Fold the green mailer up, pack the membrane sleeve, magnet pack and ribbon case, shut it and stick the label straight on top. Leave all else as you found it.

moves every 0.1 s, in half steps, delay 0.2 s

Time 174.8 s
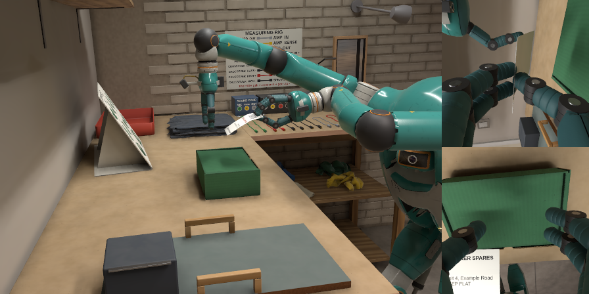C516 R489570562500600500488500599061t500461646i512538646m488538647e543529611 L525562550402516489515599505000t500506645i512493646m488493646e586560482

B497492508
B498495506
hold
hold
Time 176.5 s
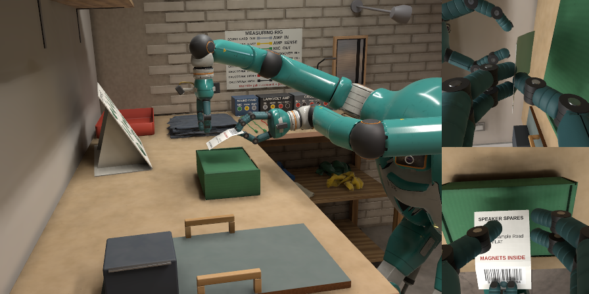C516 R486575560500600500485500599024t500480644i512522645m488521645e540532610 L508577561402510486510599505000t500506645i512493646m488493646e587570498

R500500500m500502501 L500500500
hold
Rt500499500
R503504501 L503504501498500494500
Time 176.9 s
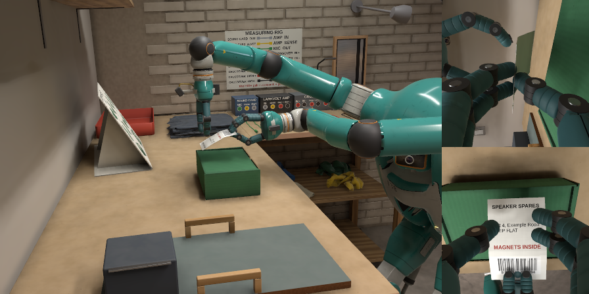C516 R486575560500600500485500599034t500474646i512525646m488525646e540532610 L507577562401510486509599504000t500506645i512493646m488493646e587570499

R506510501 L506512498496500488500
R511518502 L507518500497498485500
R514522503 L507524500502498482500
R517522503 L511526502503500473500
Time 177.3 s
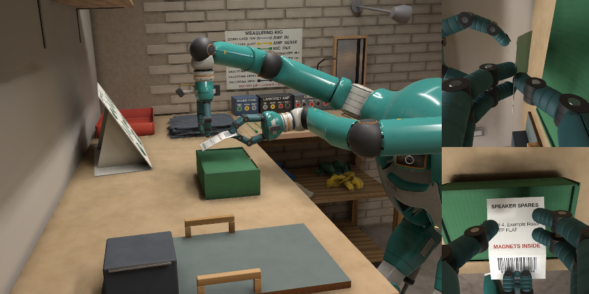C516 R487577560500600500486500599034t500474646i512525646m488525647e540533612 L508579562403517485517599503000t500506645i512493646m488493646e587570499

R518522502 L513526501505500465500
R518522502 L511524502506500459500e500492507
R516522501 L508522502505500458500e501488509
R514524503 L502518499504500453500e501482519
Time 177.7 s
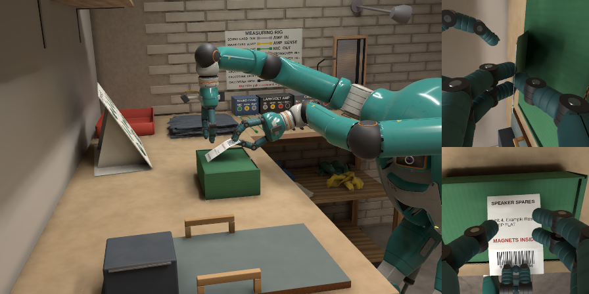C516 R491581561500600500485500599034t500474646i512525646m488525647e540534617 L510585562408537486537593506000t500506645i512493646m488493646e587570500

R517526503 L494516499506500452500
R517534503 L497508502506500469500
R516540501
R510536500
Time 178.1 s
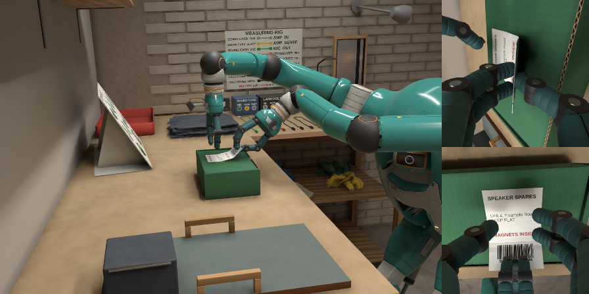C516 R494587561500600500485500599034t500474646i512525646m488525647e541536621 L511590562426566488565575510000t500506645i512493646m488493646e587567504

R503526501
R501522502
R500522500
R500520500
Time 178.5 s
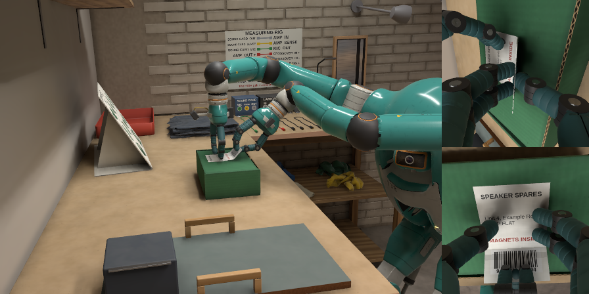C516 R496594562500600500485500599034t500474646i512525646m488525646e541538622 L511590562427567489566574511000t500506645i512493646m488493646e587567504

Ri500500501
hold
Rm500501501
L498502501
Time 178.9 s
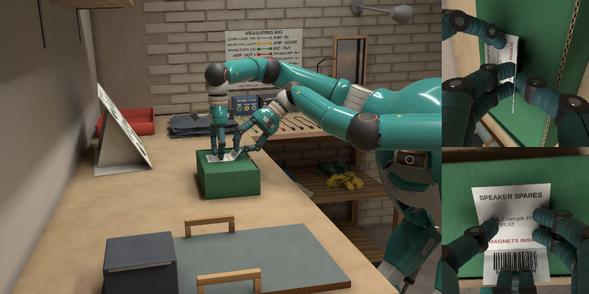C516 R496594562499600500485500599034t500474645i512525646m488525646e541538622 L511590562427567489566574511000t500507645i512494646m488493646e587567504

hold
Rm500501502
hold
L497502499
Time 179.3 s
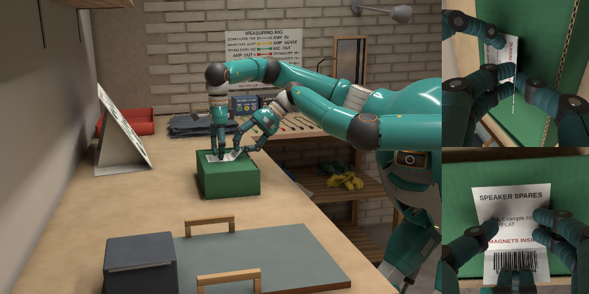C516 R496594562499600500485500599034t500474645i512525646m488525646e541538622 L511590562427567489566574511000t500507645i512494646m488493646e587567504

Ri500500502
Rt500500501
L498500501
Li500507497m500507497
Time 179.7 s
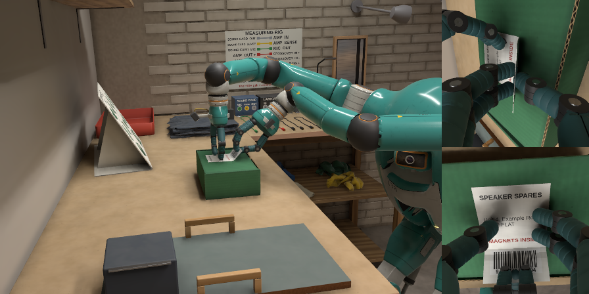C516 R496594561499600500485500599034t500474646i512525647m488525647e541538622 L511590562427567489566574511000t500507645i512494646m488493646e587567504

L498498501t500497499i500503499m500504499
L501494502t500501500i500499500m500499500
Rt500499500i500500501m500502501 Lt500502500i500498500m500498500
Lt500502499i500497500m500497500
Lt500503499i500495500m500495500
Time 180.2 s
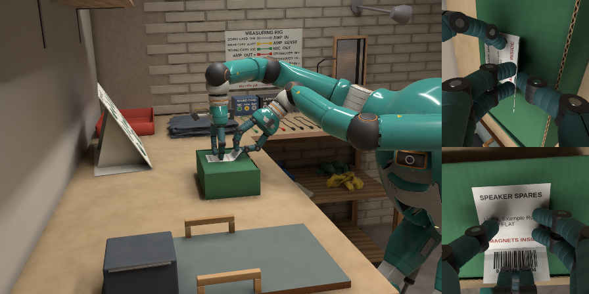C516 R496594561499600500485500599034t500474646i512525647m488525647e541538622 L511590562427567489566574511000t500509646i512493646m488493646e587567504

Lt500506499i500493500m500493500
Lt500507499
Lt500506499i500495501m500496501
Lm500498501
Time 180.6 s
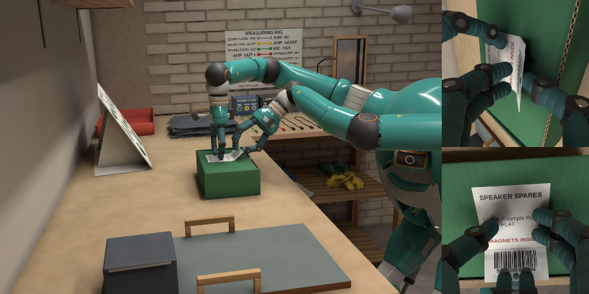C516 R496594562499600500485499599034t500474646i512525647m488525647e541538622 L511590562427567489566574511015t500518646i512486646m488486646e587567504

hold
Rt500499500m500503501 Lm500499500
L503498501t500499499
L506498501t500498500
Ri500501501 L508500502t500497499
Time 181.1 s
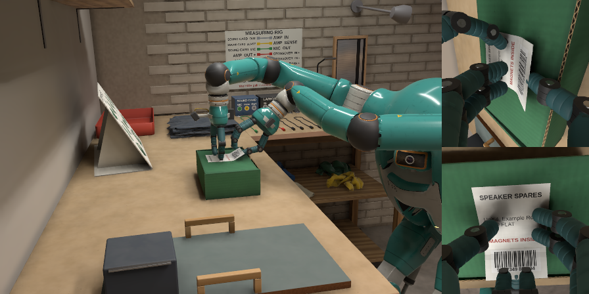C516 R496594562499600500486499599034t500474645i512525647m488525647e541538622 L511590562427567489566574511019t500520645i512484647m488484647e587567504

L508500502
L508498502t500497499
L508498502t500497499
Lt500497499
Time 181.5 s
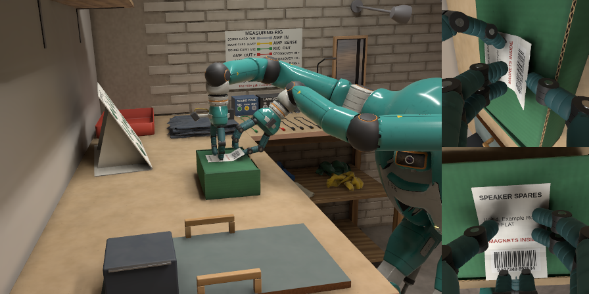C516 R496594562499600500485499599034t500474645i512525646m488525647e541538622 L512590562426567489566574511018t500519646i512484647m488484647e587567504

Rm500504501 Lt500497499
hold
L504498502
hold
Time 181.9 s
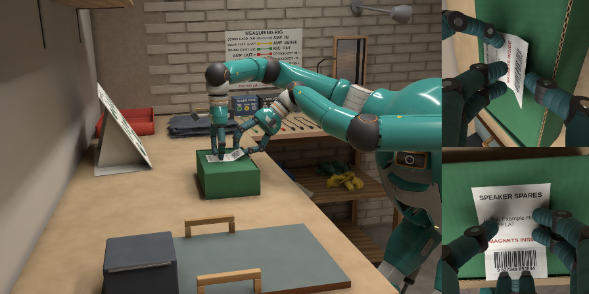C516 R496594561499600500485499599034t500474645i512525646m488525646e541538622 L512590562426567489566574511016t500517646i512484647m488484647e587567504

Lt500501500
hold
hold
hold
